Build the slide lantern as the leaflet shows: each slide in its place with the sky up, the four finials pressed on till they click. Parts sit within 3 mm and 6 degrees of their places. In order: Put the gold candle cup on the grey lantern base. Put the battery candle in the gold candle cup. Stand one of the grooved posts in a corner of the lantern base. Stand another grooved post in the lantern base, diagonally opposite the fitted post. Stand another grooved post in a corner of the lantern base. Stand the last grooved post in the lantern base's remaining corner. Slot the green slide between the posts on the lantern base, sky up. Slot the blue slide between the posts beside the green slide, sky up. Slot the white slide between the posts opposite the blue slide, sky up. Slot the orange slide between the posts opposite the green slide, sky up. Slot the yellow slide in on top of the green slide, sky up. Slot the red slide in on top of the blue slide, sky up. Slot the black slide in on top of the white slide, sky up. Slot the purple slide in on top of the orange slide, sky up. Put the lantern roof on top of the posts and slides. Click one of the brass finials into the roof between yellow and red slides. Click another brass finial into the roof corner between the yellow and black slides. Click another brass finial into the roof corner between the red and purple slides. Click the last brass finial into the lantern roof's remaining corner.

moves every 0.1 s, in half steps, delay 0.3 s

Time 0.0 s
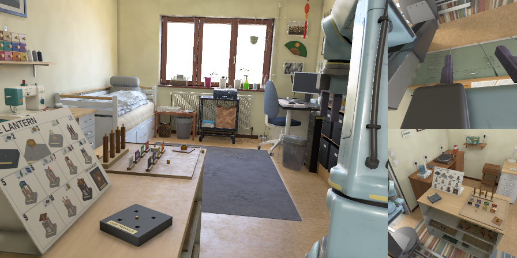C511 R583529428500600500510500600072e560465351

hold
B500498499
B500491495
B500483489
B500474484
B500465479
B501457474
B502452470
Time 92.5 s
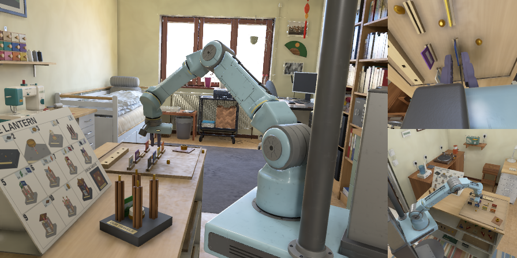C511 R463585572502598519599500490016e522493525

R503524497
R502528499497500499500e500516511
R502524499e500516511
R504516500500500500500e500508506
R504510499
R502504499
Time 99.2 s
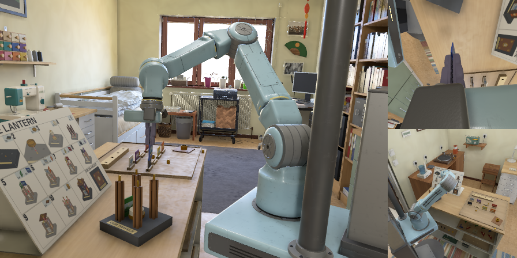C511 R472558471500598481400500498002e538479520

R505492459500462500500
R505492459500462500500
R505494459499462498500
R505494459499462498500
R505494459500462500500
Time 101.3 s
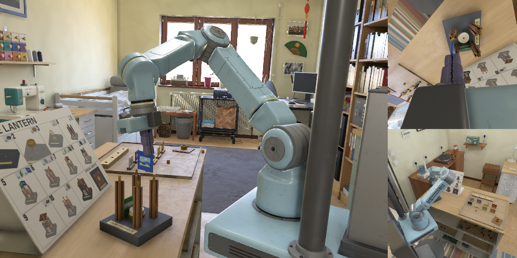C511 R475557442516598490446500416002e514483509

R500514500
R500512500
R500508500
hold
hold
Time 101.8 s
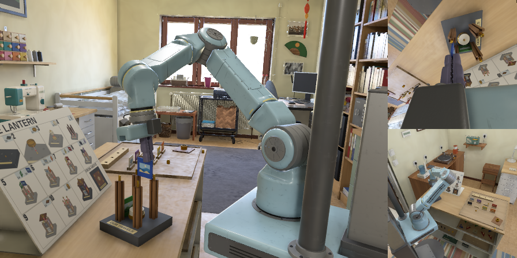C511 R475561441516598490445500416002e512485510

hold
R500516500
R500536500
R500554500
R499564498e468536506
R499564498e466540507
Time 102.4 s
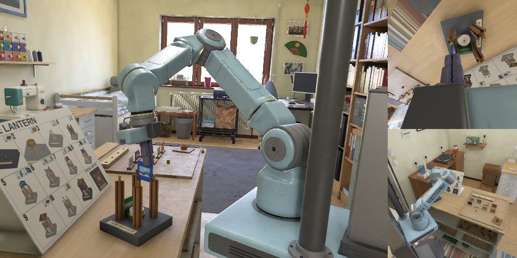C511 R475564441516598490445500416002e511486510

R500560500
R500550500
R500540500
R500528500
R500518500
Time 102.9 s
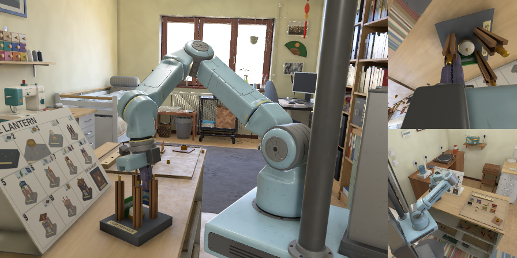C511 R475582441516598490445500416002e502496511

hold
R500502500
R500500500
hold
R500500500500500500510
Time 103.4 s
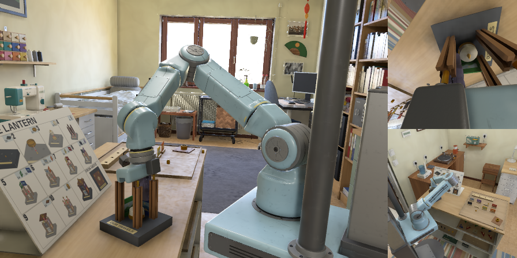C511 R475587441516598490445500416002e500498511

R500500500500500500507
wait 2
R500498500
R500484500
R501466502
R501442502
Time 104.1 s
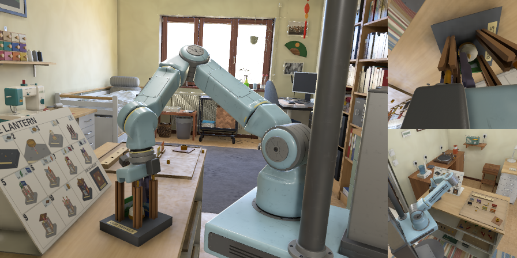C511 R475587441516598490445500416013e500498511

R501424502499500498503e535464501
R501422502e535466501
R499432509e535468501
R492454533500506500500e537478513
R481478561500514500500e540492529
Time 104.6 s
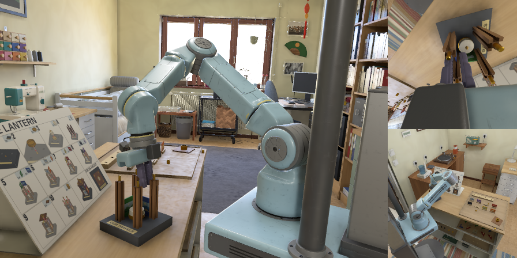C511 R475574441516598489445500416013e506491511

R474498586500522500500e542504539
R469508596503526501500e542508541
R469514601503528501500
R469516601501528502500
R469518601501528502500
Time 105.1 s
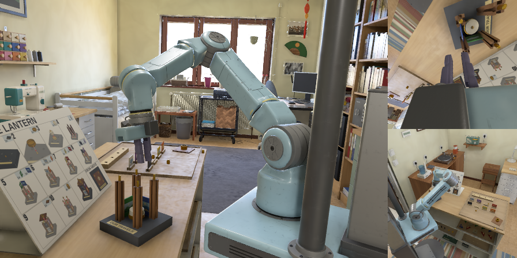C511 R471564456514598488436500424016e519488518

R470518602503530501500
R469516601503528501500e520522529
R469516601501528502500
R469518601500528500500
R469518601502528499500
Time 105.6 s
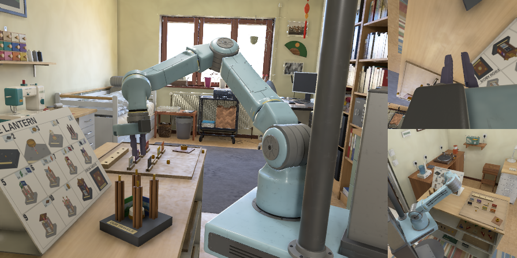C511 R464568481510598486419500442016e526490525

R469518601503528501500
R469518601503528501500e499530520
R468518599503528501500e495534519
R466518599503528501500e489534515
R469520596503528501500
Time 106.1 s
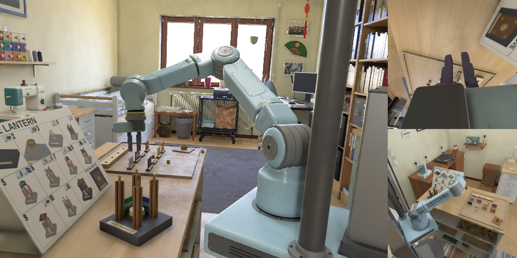C511 R456573509506599484406500465016e529497532

R470522594503528501500
R475526583503528501500
R479528566503528501500
R484526541503522501500
R491522521500516500500
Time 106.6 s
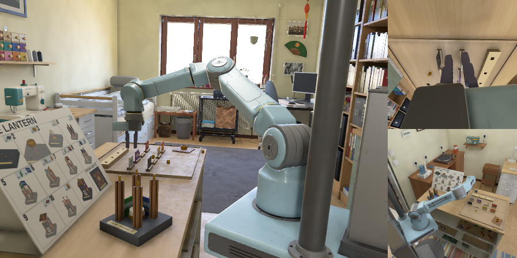C511 R447579539501599485400500494016e525509536

R497512508500510500500
R499504503
hold
hold
R497512499
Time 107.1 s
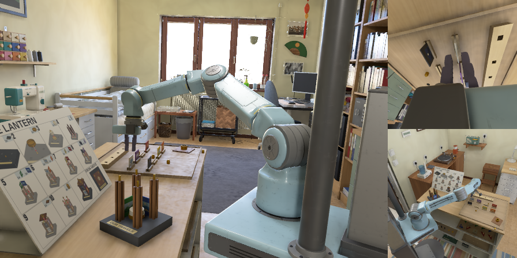C511 R445585547498599486401500511016e523513537

R496524500
R496528500
R498524501e496518506
R496518500e495516504
R494510500e494512502
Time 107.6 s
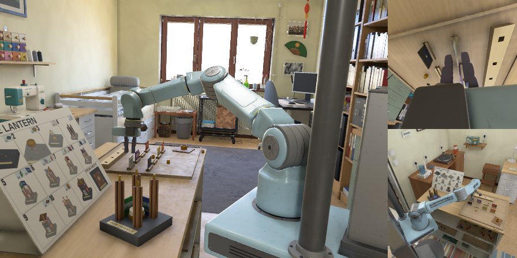C511 R444588547498599486401500510016e522515537

R496502500502498499500
hold
R500500500500500500500
R500500500500500500484
R500500500500500500500
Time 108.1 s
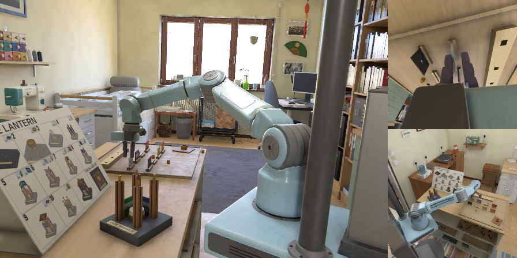C511 R443591547499599487400500510016e520518538

hold
hold
hold
hold
hold
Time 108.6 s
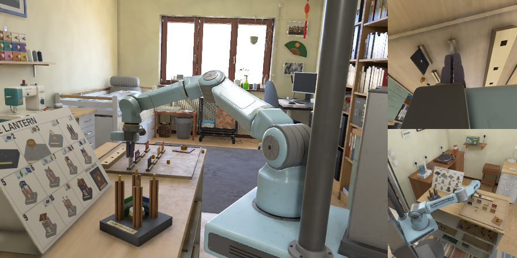C511 R443591547499599486400500510002e521518538

hold
R500484500
R500468496500502500500
R505454479500510500500
R509452458500518500500
R511456440500528500500
